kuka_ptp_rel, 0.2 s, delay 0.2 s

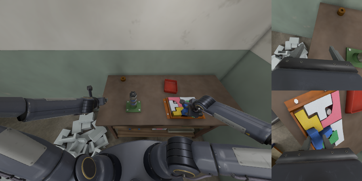R joints 115 41 92 131 92 -52 -37, 309 -435 73, 31 -16 -94, 83 -43 35, 41. L joints 19 24 29 131 63 -31 103, 472 178 117, 64 -3 -77, -5 -100 0, 90. Torso joints 512. Camera 46 -13 700, 63 -10 -77, -17 -99 0

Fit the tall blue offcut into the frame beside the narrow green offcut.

R: PTP_REL {A1 1.17, A2 1.03, A3 -0.81, A4 1.42, A5 -3.49, A6 1.81, A7 0.59}
R: GRIP(38.6)
